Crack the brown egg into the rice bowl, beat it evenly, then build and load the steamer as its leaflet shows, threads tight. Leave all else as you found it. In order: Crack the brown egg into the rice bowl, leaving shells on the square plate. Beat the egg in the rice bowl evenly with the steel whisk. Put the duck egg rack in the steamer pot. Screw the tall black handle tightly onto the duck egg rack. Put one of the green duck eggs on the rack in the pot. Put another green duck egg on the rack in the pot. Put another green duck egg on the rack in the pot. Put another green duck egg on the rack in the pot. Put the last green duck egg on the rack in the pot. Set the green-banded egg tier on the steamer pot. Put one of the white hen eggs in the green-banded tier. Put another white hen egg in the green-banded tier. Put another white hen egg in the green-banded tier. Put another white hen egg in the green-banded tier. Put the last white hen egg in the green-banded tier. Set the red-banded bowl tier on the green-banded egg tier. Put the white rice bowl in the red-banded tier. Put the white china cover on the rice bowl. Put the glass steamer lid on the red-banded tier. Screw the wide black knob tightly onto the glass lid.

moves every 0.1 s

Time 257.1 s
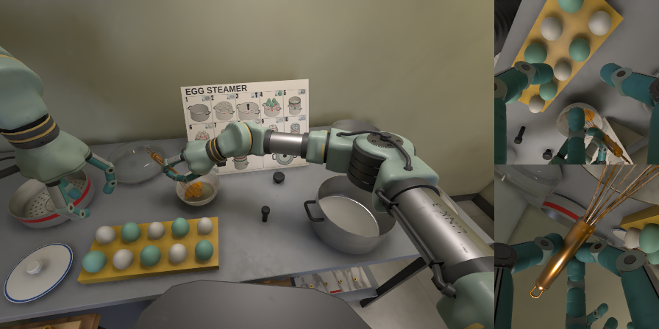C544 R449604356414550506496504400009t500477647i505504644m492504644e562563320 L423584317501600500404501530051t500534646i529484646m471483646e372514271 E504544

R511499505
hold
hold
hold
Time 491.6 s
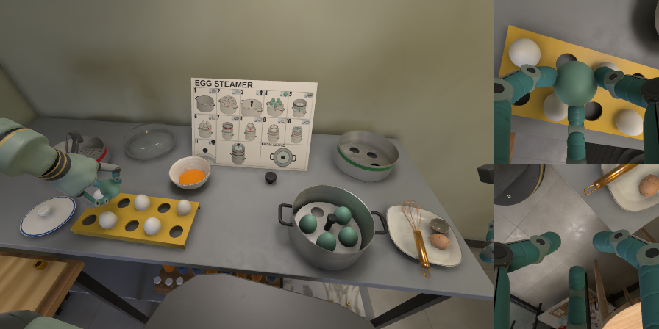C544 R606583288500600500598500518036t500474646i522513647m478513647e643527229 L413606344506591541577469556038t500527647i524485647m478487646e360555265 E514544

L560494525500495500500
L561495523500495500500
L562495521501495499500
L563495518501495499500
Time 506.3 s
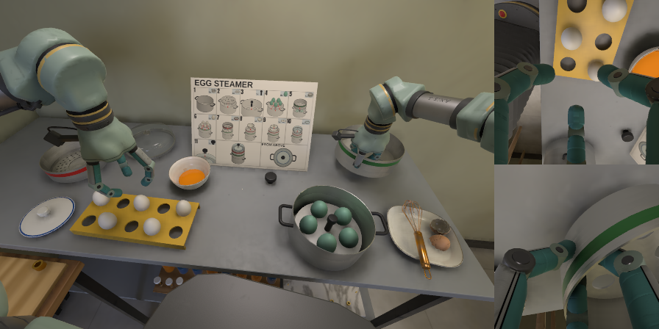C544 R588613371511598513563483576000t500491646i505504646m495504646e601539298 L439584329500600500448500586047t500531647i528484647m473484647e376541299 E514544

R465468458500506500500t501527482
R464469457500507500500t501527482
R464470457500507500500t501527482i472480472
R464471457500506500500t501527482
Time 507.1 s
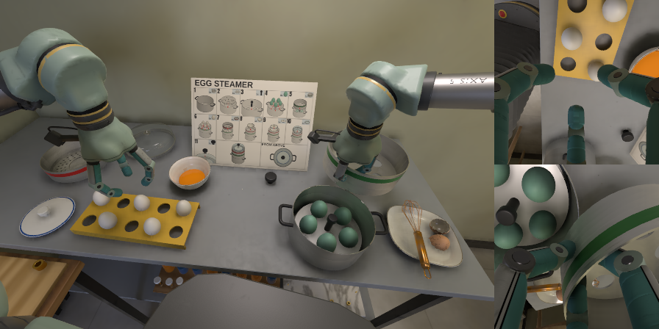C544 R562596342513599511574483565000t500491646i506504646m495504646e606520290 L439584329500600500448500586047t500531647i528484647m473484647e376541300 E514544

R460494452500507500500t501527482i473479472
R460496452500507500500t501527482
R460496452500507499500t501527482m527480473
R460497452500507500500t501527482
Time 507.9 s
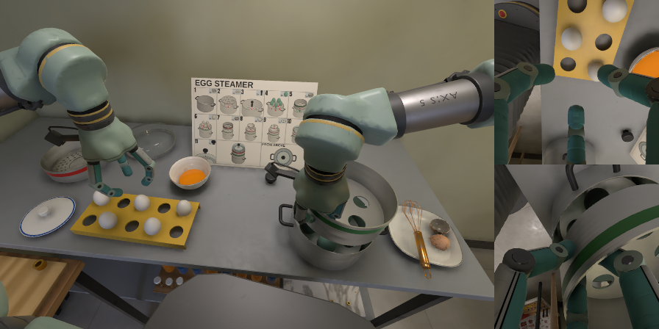C544 R537595313514599509583483553000t500491646i506504646m495504646e595516295 L439584329500600500448500586047t500531647i528484647m473484647e377541300 E514544

hold
hold
hold
hold
hold
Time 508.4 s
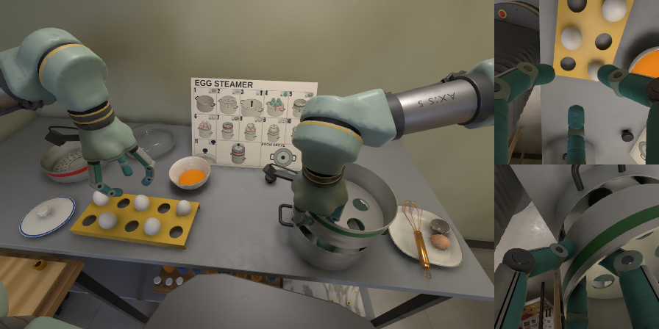C544 R536595312514599509583483552000t500491646i506504646m495504646e594516296 L439584329500600500448500586047t500531647i528484647m473484647e377541300 E514544

hold
R500499499
R500499499501500499500t501527481m526480474
hold
hold
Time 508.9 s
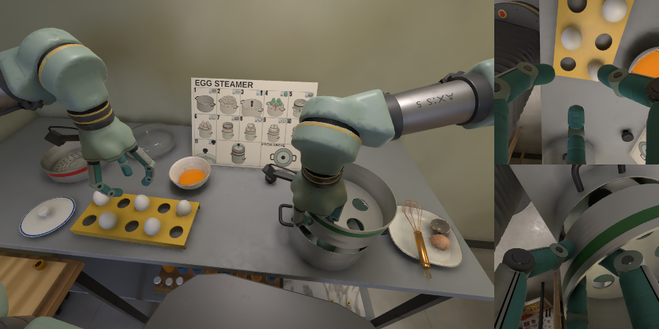C544 R536595312515599509583483552000t500491646i506504646m495504646e594517296 L439584329500600500448500586047t500531647i528484647m473484647e377541300 E514544

hold
R500509498501499498500
R499518497
R499522496501500497500
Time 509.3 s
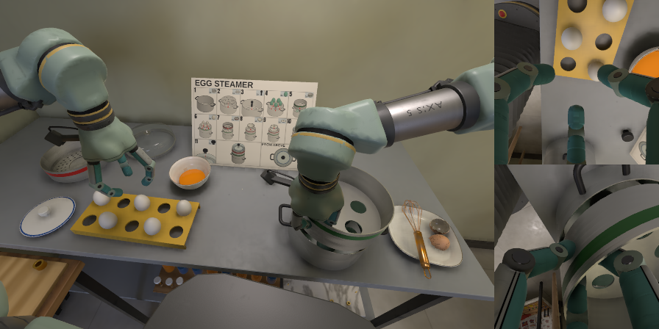C544 R536599312516598509583482553000t500491646i506504646m495504646e593518297 L439584329500600500448500586047t500531647i528484647m473484647e377541300 E514544

R500516497
R501508498501500499500
Rt501527482i473478473m526480475
Rt501527482
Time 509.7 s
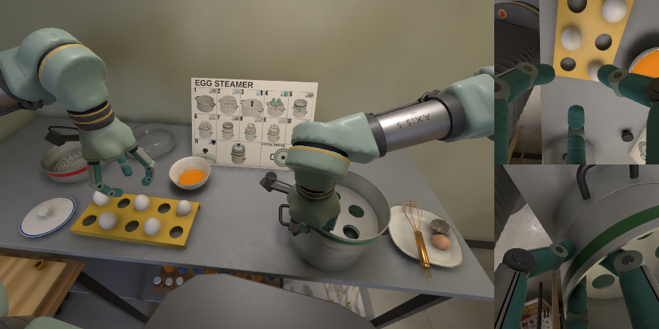C544 R536602311516598510583481553000t500491646i506504646m495504646e592521299 L439584329500600500448500586047t500531647i528484647m473484647e377541300 E514544

Rt501527482
Rt501527481
R501500499500500500500t501521487i478484481m521485483 L502500500500501500500t500502500i501499500m498499500
Rt500508496i492493495m507494495 L507507503501505502500
Rt500499500i501500500m499500500 L514515507502510505500
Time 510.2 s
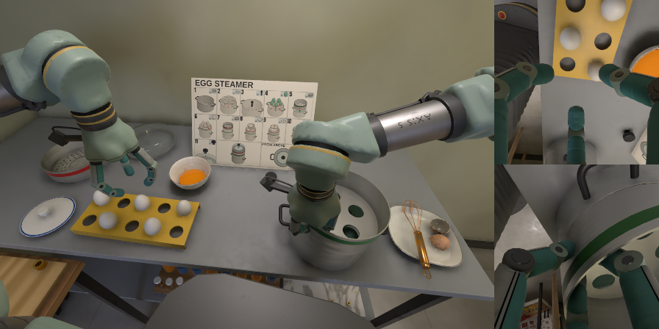C544 R536602312516598510583481553000t500491646i506505646m495505647e592521299 L440586330499600500451499587049t500533647i528483647m472483647e377541301 E514544

Rt500498500i502501500m498501500 L521523511502514507500m499500500
Rt500497500i503501500m498501500 L525527514503517508500
Rt500496499i503501499m497501499 L526529515503518508500
Rt500488500i511505500m487506500 L527530515503519509500
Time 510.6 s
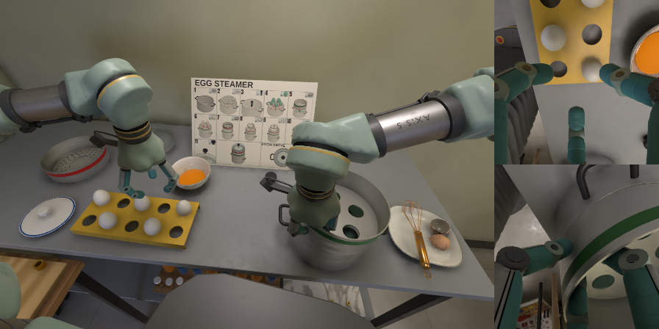C544 R536603312516598510583481553007t500486646i509506646m492506646e592521299 L448596335490599504470493595050t500533647i528483647m471483647e385542311 E514544

Rt500486500i511506500m487506500 L526530514503518509500
R500498498t500492500 L526529514503518508500
Rt500498500m495502500 L523526513503516507500
R500497499 L519521511503514506500
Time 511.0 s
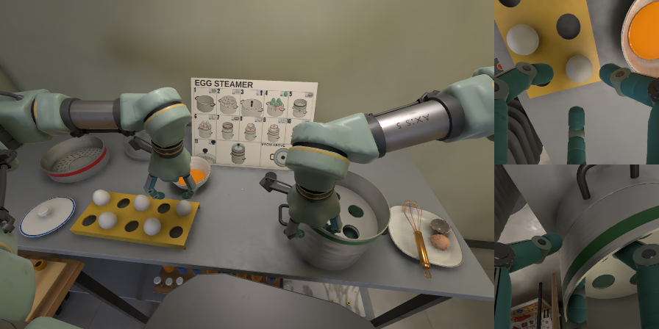C544 R536602311516598510583481553030t500476646i519512646m480512647e592521299 L456606341481598510491488599050t500533647i528483647m471483647e397544321 E514544

R501489500 L512512506502509504500
R503478500
R503463500 L502500499
R505454498500502500500
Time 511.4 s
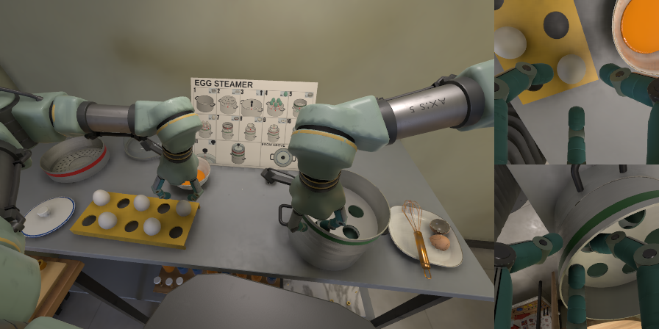C544 R536594312516598510583481553030t500477646i520512646m480512646e592517297 L458608342480597512497487599050t500533647i528483647m471483647e401545323 E514544

R518458494500508501500
R536470489500516503500
R552484485500523504500
R561493482500527505500
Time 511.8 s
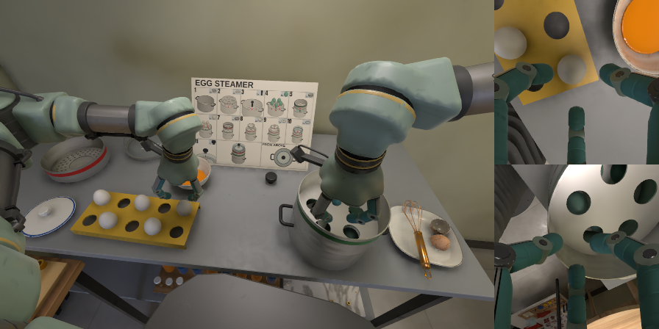C544 R549585308515599507592484536030t500477646i520512646m480512646e604511287 L458609342480597513497487599050t500533647i528483647m471483647e401545324 E514544

R563497482500529505500
R563498481500529505500
R561497480500529505500
R561497478500528505500
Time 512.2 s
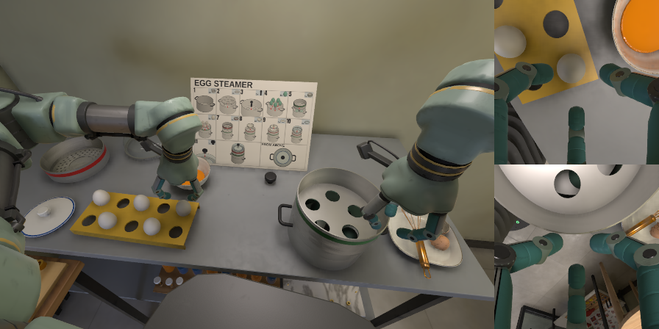C544 R570584302509600503600491502030t500477646i520512646m480512646e623515270 L458608342480597512497487599050t500533647i528483647m471483647e400545323 E514544

R560497476500528504500
R560497475500528504500
R559498474500528504500
R558498474500528505500
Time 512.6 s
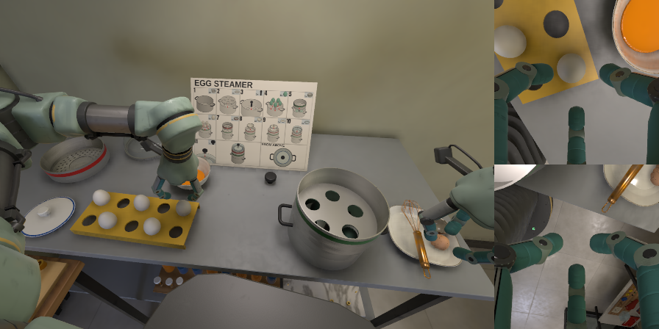C544 R591584294504600501595497468030t500477646i520512646m480512646e638522247 L458608342480597513497487599050t500533647i528483647m471483647e400545324 E514544

R552498476500525504500
R543498480499521503500
R526498487499512501500
R512498494499506500500
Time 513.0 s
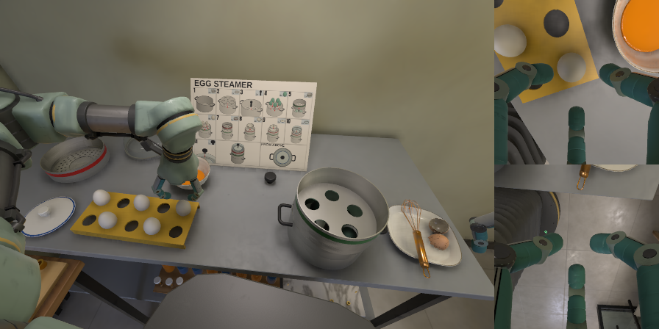C544 R604583287499600500585500447030t500477646i520512646m480512646e643530230 L458608342480597513497487599050t500533647i528483647m471483647e400545324 E514544

hold
hold
hold
hold
hold
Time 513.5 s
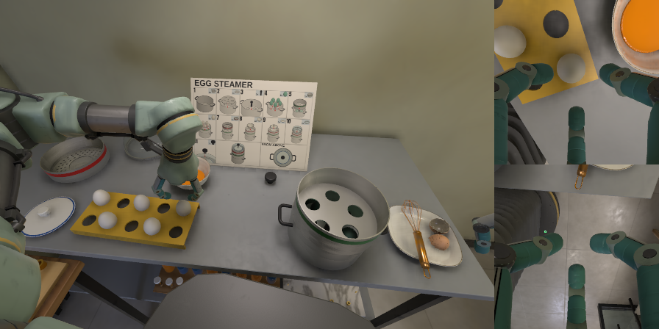C544 R605583287500600499585500447030t500477646i520512646m480512646e644530229 L458608342480597513497487599050t500533647i528483647m471483647e400545324 E514544

R499499499 L499498499
hold
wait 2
L499511495
L499524492
